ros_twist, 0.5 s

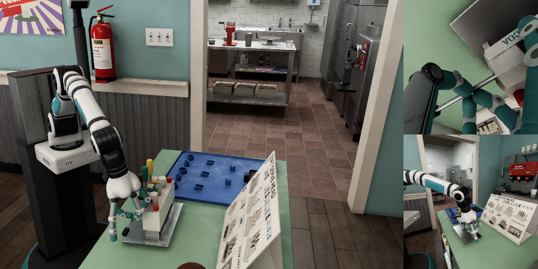R 752 -124 119, 23 14 -96, 80 54 26, 5, tips 0 -10 132, 89 -29 145, 6 8 134, -8 8 134, -90 -29 145. Camera 1489 -605 756, -64 66 -39, 72 70 1

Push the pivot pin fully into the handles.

twist: {linear: {x: 0.000, y: 0.000, z: 0.000}, angular: {x: 0.00, y: 0.00, z: 0.00}}
gripper: {position: 0.015}
thumb: {thumb_x: 0.000, thumb_y: -0.009, thumb_z: 0.000}
index: {index_x: 0.027, index_y: -0.010, index_z: -0.017}
middle: {middle_x: 0.007, middle_y: 0.010, middle_z: -0.001}
ring: {ring_x: -0.002, ring_y: 0.007, ring_z: -0.003}
little: {little_x: -0.037, little_y: -0.013, little_z: -0.023}
